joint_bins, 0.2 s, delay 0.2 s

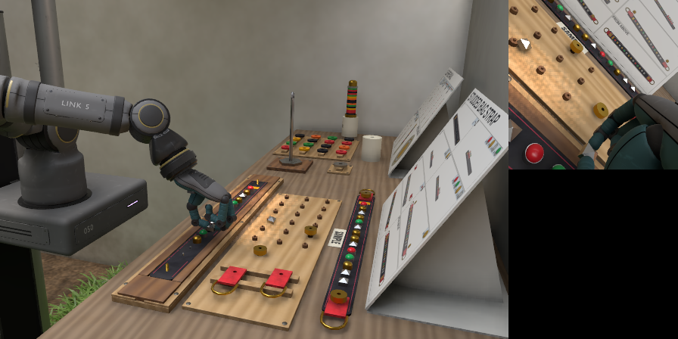R joints 90 68 91 126 -98 49 47, 473 -82 813, 1 1 -100, 100 0 1, 4, tips 15 26 90, 15 48 92, 5 37 53. Torso joints 433. Base. Camera 778 -741 1140, -32 91 -28, 94 33 1

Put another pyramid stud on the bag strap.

132 129 126 129 128 125 124 0 128 128 128 128 128 128 128 128 128 128 128 128 128
